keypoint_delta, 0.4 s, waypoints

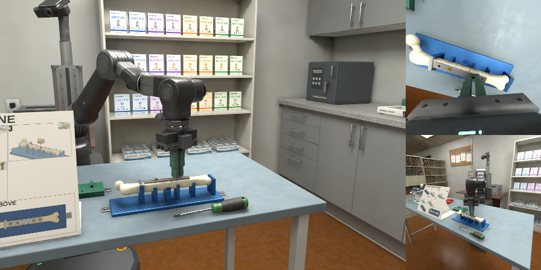R -69 292 844, 0 100 0, 73 0 68, 8. Base. Camera 1227, 0 21 98, 100 -1 0

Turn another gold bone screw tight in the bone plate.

R501500500499500521499500480 B500500500
